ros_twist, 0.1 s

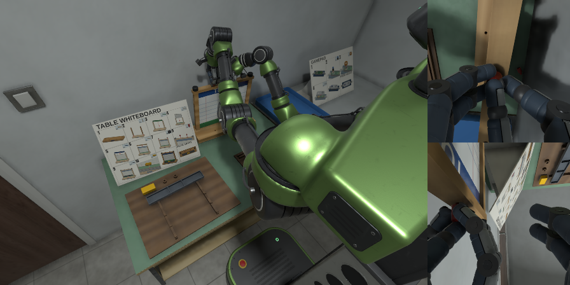R 710 -14 323, 9 77 -63, -100 9 -4, 66, tips 0 -43 145, 12 40 146, -12 40 147. L 757 -15 314, -5 0 -100, 100 -3 -5, 4, tips 0 10 145, 12 -11 147, -12 -12 146. Base. Camera -41 460 874, 58 -35 -73, -51 -86 1

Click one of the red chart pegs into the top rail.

right_twist: {linear: {x: 0.002, y: -0.003, z: -0.015}, angular: {x: 0.00, y: 0.00, z: 0.00}}
right_gripper: {position: 0.051}
right_thumb: {thumb_x: 0.000, thumb_y: 0.000, thumb_z: 0.000}
right_index: {index_x: 0.000, index_y: 0.000, index_z: 0.000}
right_middle: {middle_x: 0.000, middle_y: 0.000, middle_z: 0.000}
left_twist: {linear: {x: 0.003, y: 0.000, z: -0.002}, angular: {x: 0.00, y: 0.00, z: 0.00}}
left_gripper: {position: 0.000}
left_thumb: {thumb_x: 0.000, thumb_y: 0.000, thumb_z: 0.000}
left_index: {index_x: 0.000, index_y: 0.000, index_z: 0.000}
left_middle: {middle_x: 0.000, middle_y: 0.000, middle_z: 0.000}
cmd_vel: {linear: {x: 0.000, y: 0.000}, angular: {z: 0.00}}
